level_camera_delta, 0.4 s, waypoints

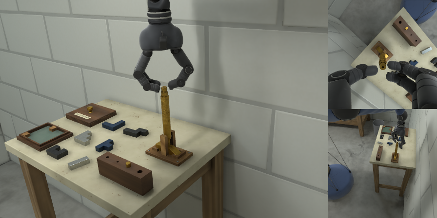R -19 303 835, 0 100 0, -100 0 -2, 20, tips 0 -22 159, 15 21 160, -15 20 160. Camera 509, -3 40 92, 100 7 0

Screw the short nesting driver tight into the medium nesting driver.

R494500498500405499501t500500500i500500500m500500500
